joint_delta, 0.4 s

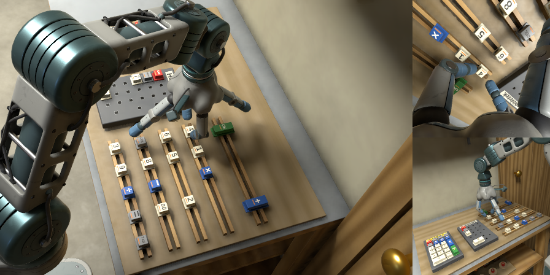R joints 2 -45 21 99 0 60 -61, 517 258 57, 0 0 -100, -23 97 0, 31, tips 0 -25 158, 124 0 138, 0 25 158, -124 0 138. Torso joints 529. Camera 406 -337 865, 14 56 -82, 99 -10 10

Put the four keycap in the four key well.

R530461522493502485507487t500506500i500500500m500494500r500500500
